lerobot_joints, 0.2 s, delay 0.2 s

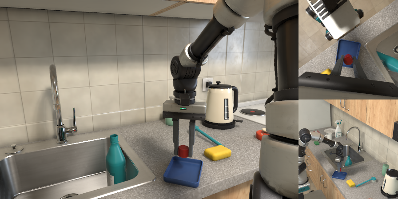R joints 53 13 44 116 -11 55 -141, 411 -92 78, 0 0 -100, 68 74 0, 35. Torso joints 156. Camera -97 255 392, 89 -40 -22, -41 -91 -2
{"j1.pos": 52.8, "j2.pos": 13.0, "j3.pos": 44.1, "j4.pos": 116.0, "j5.pos": -10.7, "j6.pos": 55.1, "j7.pos": -140.6, "grip.pos": 27, "t1.pos": 156.2}

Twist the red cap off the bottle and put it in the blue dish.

{"j1.pos": 52.0, "j2.pos": 14.3, "j3.pos": 43.0, "j4.pos": 118.1, "j5.pos": -12.7, "j6.pos": 52.0, "j7.pos": -138.8, "grip.pos": 0, "t1.pos": 156.3}
